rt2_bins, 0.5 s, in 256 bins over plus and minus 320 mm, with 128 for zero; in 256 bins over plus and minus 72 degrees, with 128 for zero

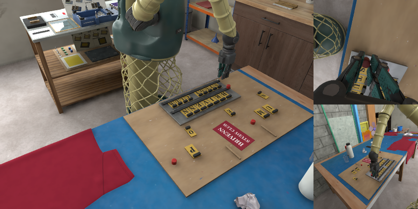R 571 -48 83, 1 0 -100, 96 -29 1, 18. Base. Camera 1056 -1213 845, -50 58 -64, 76 65 0

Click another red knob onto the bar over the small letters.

0 122 129 126 128 128 128 255 128 128 128
